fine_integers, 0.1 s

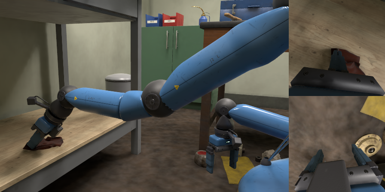R 432 90 157, 0 0 -100, 0 -100 0, 94. L 620 736 266, 34 55 -76, 85 -52 0, 2. Camera -259 666 590, 92 -35 -19, -36 -93 1
43182,8956,15672,31416,7,-1,9400,62015,73642,26588,-23247,-13069,-8573,182

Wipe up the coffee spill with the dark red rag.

43185,8940,15660,31415,5,-2,9400,62291,74364,26612,-22920,-13030,-8936,0
